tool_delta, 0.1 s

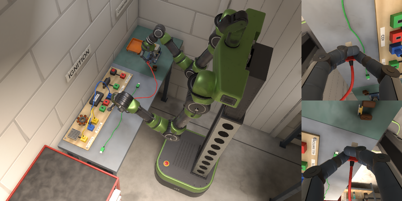R 71 1488 1301, 5 97 -22, 100 -5 4, 1, tips 0 -12 144, 12 -4 141, -12 16 147. L -95 1488 911, 8 99 14, -71 -4 70, 1, tips 0 12 144, 12 4 141, -12 -16 147. Base. Camera 1631, 5 84 55, 100 -6 0

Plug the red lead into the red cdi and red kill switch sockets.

R490482509506490500499t500510496i500500500m500477489 L497514508496489501499t500489495i500501499m500522489 B500500500
